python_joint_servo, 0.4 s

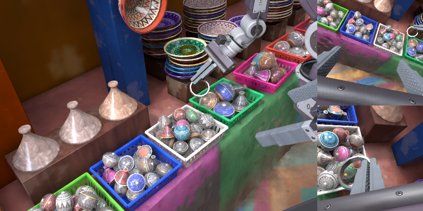R joints 78 40 134 114 44 -40, 297 -503 217, 69 -20 -70, 29 -80 52, 3. L joints 2 -5 128 57 55 87, 368 16 453, 27 -68 -68, -87 -48 14, 110. Torso joints 503. Camera 668 335 790, -21 -78 -59, -94 32 -10
right.servo_j([1.355, 0.702, 2.345, 1.991, 0.760, -0.695])
right.gripper.move(0.003)
left.servo_j([0.032, -0.092, 2.228, 1.002, 0.957, 1.517])
left.gripper.move(0.110)
torso.move(0.503)

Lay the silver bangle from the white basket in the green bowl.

right.servo_j([1.407, 0.639, 2.170, 1.820, 0.680, -0.173])
right.gripper.move(0.000)
